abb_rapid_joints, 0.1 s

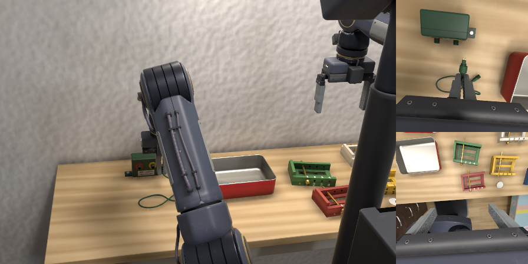R joints -11 9 12 82 -20 96 22, 404 -189 322, 0 0 -100, 0 -100 0, 110. L joints -7 41 -12 78 -14 58 5, 568 236 72, 5 0 -100, 0 -100 0, 5. Torso joints 424. Base. Camera -542 376 798, 86 -19 -47, -20 -98 3
T_ROB_R: MoveAbsJ [-10.8,9.5,12.3,82.2,-20.5,96.3,22.3], vmax, fine, tool0;
T_ROB_R: g_MoveTo 110.0;
T_ROB_L: MoveAbsJ [-7.5,41.1,-11.8,78.1,-14.4,58.4,5.3], vmax, fine, tool0;
T_ROB_L: g_MoveTo 4.5;
Set_torso [423.9];
Set_base [0.0,0.0,0.0];

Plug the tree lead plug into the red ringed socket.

T_ROB_L: MoveAbsJ [-3.6,41.5,-11.9,77.8,-14.1,56.6,2.0], vmax, fine, tool0;
T_ROB_L: g_MoveTo 0.0;
Set_base [0.1,0.1,0.0];
